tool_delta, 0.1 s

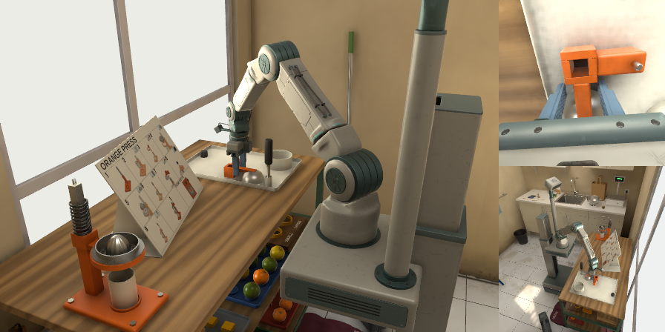R -45 667 1491, -1 100 -1, 42 1 91, 45. Base. Camera 702, -1 40 92, 100 1 0

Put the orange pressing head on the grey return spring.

R500500499500500500464 B500500500
